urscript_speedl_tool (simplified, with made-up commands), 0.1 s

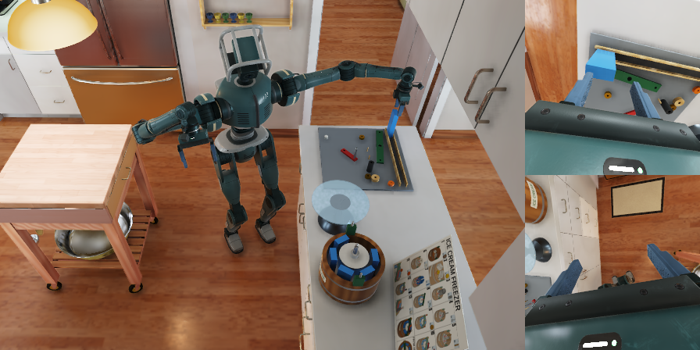R -250 1134 1136, 20 91 -37, -98 15 -16, 110. L 699 1299 1678, 0 100 1, -6 1 -100, 64. Base. Camera 1507, 0 73 68, 100 0 0

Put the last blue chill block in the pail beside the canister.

right: speedl(in_tool([0.000, 0.000, 0.000, 0.00, 0.00, 0.00]), a=5)
right: rq_move(0)
left: speedl(in_tool([0.000, 0.000, 0.000, 0.00, 0.00, 0.00]), a=5)
left: rq_move(108)
set_base([-0.037, 0.015, 0.10])
